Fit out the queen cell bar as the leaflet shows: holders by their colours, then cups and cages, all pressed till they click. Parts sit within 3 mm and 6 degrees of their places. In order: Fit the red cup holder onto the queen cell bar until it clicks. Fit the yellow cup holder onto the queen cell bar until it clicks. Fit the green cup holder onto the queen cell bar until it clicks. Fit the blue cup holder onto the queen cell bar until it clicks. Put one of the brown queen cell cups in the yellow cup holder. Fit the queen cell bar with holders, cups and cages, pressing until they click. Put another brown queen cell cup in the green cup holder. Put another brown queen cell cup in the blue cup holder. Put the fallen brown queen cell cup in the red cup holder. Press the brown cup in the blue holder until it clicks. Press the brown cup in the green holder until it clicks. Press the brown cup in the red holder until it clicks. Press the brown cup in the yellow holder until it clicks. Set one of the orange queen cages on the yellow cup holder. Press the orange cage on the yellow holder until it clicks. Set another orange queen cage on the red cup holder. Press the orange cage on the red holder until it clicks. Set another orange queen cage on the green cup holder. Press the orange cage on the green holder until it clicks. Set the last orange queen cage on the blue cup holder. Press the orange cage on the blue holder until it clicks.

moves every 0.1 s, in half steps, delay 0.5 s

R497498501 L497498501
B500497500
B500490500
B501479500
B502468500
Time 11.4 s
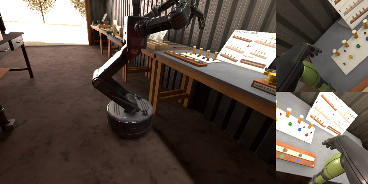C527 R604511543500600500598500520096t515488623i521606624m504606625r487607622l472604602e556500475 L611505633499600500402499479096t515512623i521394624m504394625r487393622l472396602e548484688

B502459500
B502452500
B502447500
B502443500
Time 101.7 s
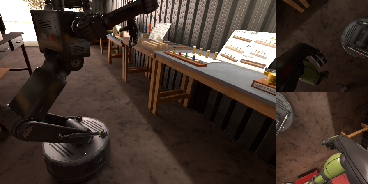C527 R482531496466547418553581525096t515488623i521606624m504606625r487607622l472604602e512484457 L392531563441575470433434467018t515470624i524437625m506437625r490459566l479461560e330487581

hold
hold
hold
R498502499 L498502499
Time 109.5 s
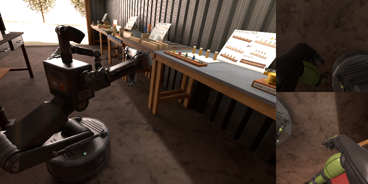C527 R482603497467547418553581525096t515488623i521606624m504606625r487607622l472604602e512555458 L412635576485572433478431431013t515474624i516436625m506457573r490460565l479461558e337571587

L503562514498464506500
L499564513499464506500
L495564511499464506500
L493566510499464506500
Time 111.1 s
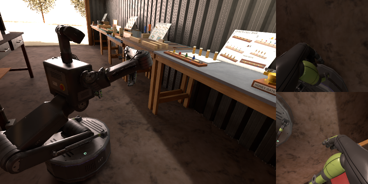C527 R482603497467547418553581525096t515488623i521606624m504606625r487607622l472604602e512555458 L410694586542574447561434457013t515473624i515433626m506457574r490460566l479461560e344595589

L451568481503466512500
L448568480504468515500e491544485
L443568475504468515500e486552481
L436568472504466517500
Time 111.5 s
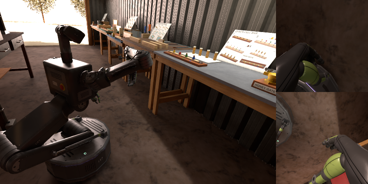C527 R482603497467547418553581525096t515488623i521606624m504606625r487607622l472604602e512555458 L402711584547578459576441474013t515473624i515433626m506457574r490460566l479461560e344605588

L431568468504466517500
L431564464505468518500
L430560461507470518500e484542476
L426556459507470518500e475544472
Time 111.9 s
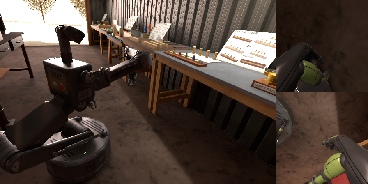C527 R482603497467547418553581525096t515488623i521606624m504606625r487607622l472604602e512555458 L391727581547584473586450493013t515473624i515433626m506457574r490460566l479461560e343614585

L422552458505470518500
L422548453505472518500
L419546450507474518500
L416542447509474519500
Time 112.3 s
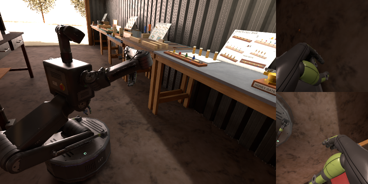C527 R482603497467547418553581525096t515488623i521606624m504606625r487607622l472604602e512555458 L375742574540591487591461514013t515473624i515433626m506457574r490460566l479461560e340624581

L414538446509474519500
L415532444507476518500
L415528444507478518500e469530461
L415524444509478519500
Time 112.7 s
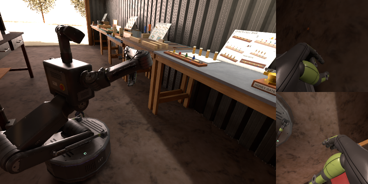C527 R482603496467547418553581525096t515488623i521606624m504606625r487607622l472604602e512555458 L358753565529596500591473532013t515473624i515433626m506457574r490460566l479461560e335633575

L412520441509478519500
L415516439510480517500
L415512439510482517500
L428506449507486514500
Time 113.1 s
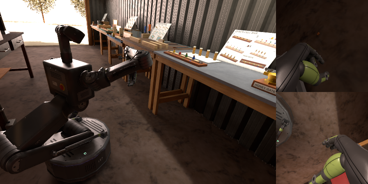C527 R482603496467547418553581525096t515488623i521606624m504606625r487607622l472604602e512555458 L338762554514598510586483547013t515473624i515433626m506457574r490460566l479461560e332640568

L444502458505490513500
L457500468504492511500
L465500474503494508500
L470498478504494506500
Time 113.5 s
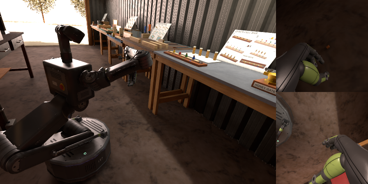C527 R482603496467547418553581525096t515488623i521606624m504606625r487607622l472604602e512555458 L318766541499598519580490559013t515473624i515433626m506457574r490460566l479461560e325646560

L476498481502494505500
L487498490
hold
hold
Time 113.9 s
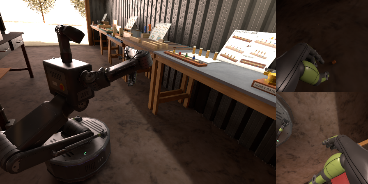C527 R482603496467547418553581525096t515488623i521606624m504606625r487607622l472604602e512555458 L306767533489597523576494565013t515473624i515433626m506457574r490460566l479461560e322649554

hold
L500500500
L499508506502500505500
L497524518505500513500
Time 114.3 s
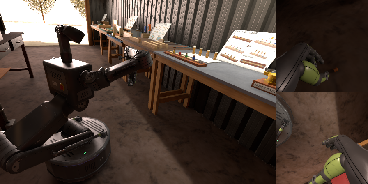C527 R482603496467547419553581525096t515488623i521606624m504606625r487607622l472604602e512555458 L302767530485596523574495567013t515473624i515433626m506457574r490460566l479461560e320649552

L495534522504498515500
L493538517
L492534509
L492530508
L495524507
L496518505
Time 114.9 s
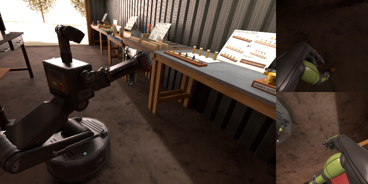C527 R482603496467547419553581525096t515488623i521606624m504606625r487607622l472604602e512555458 L301770532479594526574498567013t515473624i515433626m506457574r490460566l479461560e323652550

L497512503
L498508504
hold
L500500500
